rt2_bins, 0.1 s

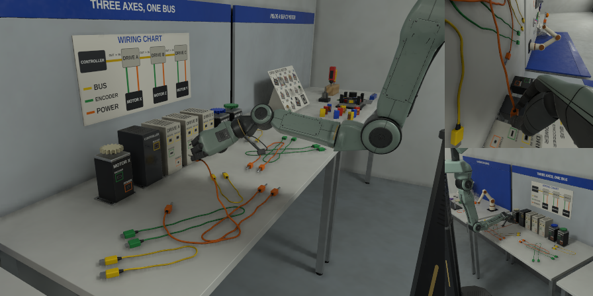R 549 411 110, 79 23 -56, -28 96 0, 3, tips 20 40 148, 22 70 150, 8 54 76, -13 51 68. Base. Camera -474 861 521, 83 -44 -32, -47 -88 0

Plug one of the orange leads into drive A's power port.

0 139 122 122 128 128 138 255 128 128 128 128 128 128 128 128 128 128 128 128 128 128 128
